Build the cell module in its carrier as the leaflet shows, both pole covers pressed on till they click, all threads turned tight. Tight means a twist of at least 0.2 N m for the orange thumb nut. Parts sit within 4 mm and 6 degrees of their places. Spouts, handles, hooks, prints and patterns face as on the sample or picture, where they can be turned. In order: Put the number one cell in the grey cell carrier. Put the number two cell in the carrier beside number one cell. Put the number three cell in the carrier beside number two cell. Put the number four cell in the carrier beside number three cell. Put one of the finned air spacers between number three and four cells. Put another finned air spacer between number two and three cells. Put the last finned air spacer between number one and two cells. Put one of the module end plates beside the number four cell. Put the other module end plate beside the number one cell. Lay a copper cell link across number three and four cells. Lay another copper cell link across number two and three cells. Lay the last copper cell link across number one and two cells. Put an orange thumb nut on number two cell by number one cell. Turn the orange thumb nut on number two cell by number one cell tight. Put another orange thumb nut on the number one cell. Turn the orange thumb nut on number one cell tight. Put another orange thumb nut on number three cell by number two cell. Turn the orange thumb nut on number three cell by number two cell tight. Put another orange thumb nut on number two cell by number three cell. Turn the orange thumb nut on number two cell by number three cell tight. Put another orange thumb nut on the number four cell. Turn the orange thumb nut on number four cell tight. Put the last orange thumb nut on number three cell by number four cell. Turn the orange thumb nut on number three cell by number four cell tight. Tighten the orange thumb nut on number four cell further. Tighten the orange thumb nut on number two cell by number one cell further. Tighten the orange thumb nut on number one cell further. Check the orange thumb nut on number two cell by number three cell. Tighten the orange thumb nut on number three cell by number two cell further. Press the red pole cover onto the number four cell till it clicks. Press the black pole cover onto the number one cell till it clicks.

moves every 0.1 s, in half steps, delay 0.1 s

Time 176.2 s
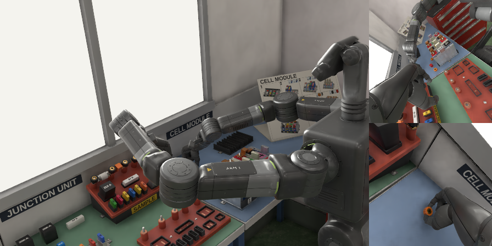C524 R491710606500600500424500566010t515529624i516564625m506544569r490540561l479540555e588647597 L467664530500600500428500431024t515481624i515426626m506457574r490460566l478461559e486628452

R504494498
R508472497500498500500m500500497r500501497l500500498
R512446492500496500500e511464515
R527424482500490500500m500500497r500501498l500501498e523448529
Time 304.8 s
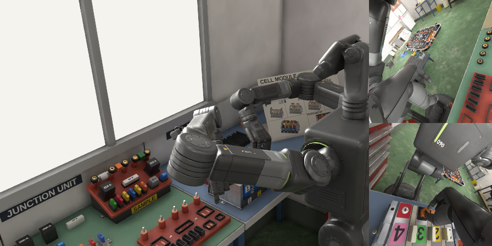C524 R557679565500600500550500414001t515536625i516559625m506544574r490540566l479539559e614634616 L508664487500600500485500599020t515478624i515429626m507457574r490460566l478461559e495605439

R503500500501390501500e430452453
R503498500501412501500e448436459
R503498500501452499500
R503498503
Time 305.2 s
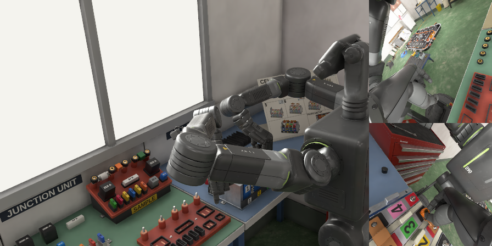C524 R557679565500600500593500463001t515536625i516559625m506544574r490540566l479539559e600626607 L508664487500600500485500599020t515478624i515429626m507457574r490460566l478461559e495605439

hold
hold
hold
hold
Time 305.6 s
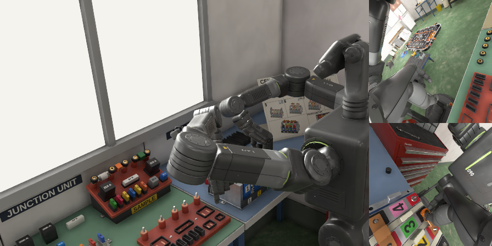C524 R558680565500600500594500465001t515536625i516559625m506544574r490540566l479539559e599625606 L508664487500600500485500599020t515478624i515429626m507457574r490460566l478461559e495605440

R501506499
R503514500500506503500
R503514500500546503500
R503510500501588501500i500499500e551506536
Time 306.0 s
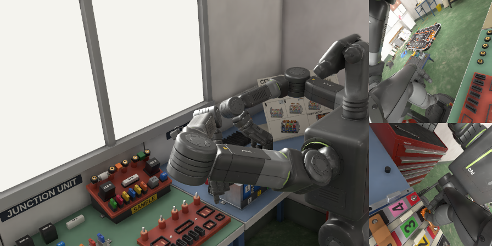C524 R558680565500600500592500461001t515535625i516559625m506544574r490540566l479539559e599626606 L508664487500600500485500599020t515478624i515429626m507457574r490460566l478461559e495605439

R501510501500614500500e569502543
R501510501500620500500t499500499e583498545
R502510504500622500500e599496546
R502510504500622500500e604490540
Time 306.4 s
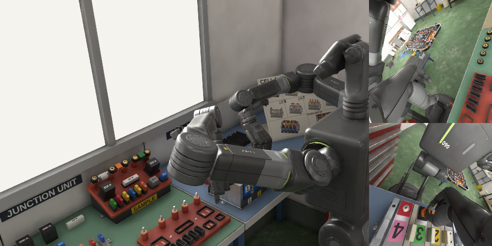C524 R558681565500600501540501409001t515535625i516558625m506544574r490540566l479539559e612625614 L508664487500600500485500599020t515478624i515429626m507457574r490460566l478461559e495605439

R502510504500624500500e602478530
R502510504500620500500e596466519
R502508504500610500500i499500500e575452506
R502508504500600500500e556436494
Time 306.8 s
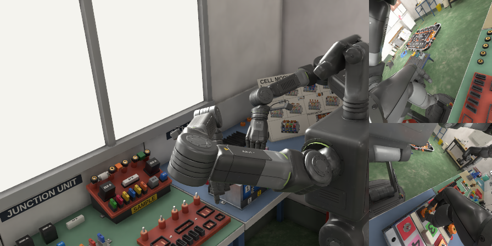C524 R557681565501600501460501408001t515535624i516558625m506544574r490540566l479539559e630620620 L508664487500600500485500599020t515478624i515429626m507457574r490460566l478461559e495605439

R503508503501586501500e534412480
R504508504501572501500e514410470
R504508504500560500500i499501501e495412461
R504508504499554499500e489422461
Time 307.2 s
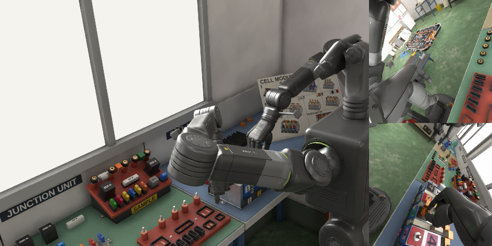C524 R557681565500600501418501443001t515535624i516558625m506544574r490540566l479539559e638605617 L508664487500600500485500599020t515478624i515429626m507457574r490460566l478461559e495605439

R506508503500552497500e487456475
R506510503500558497500e494506503
R504510504501566499500e490548523
R504510504501570499500e480564528
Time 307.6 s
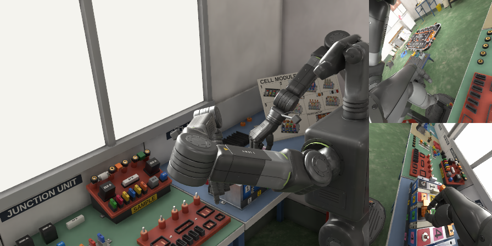C524 R557681565501600500402501478001t514535624i516558626m506544574r490540566l479539559e637596612 L508664486500600500485500599020t515478624i515429626m507457574r490460566l478461559e495605439

R503510503501580499500e457564523
R503510503499596499500i500501499e426540501
R504510501499610499500e398512478
R504508501500616497500e380490454
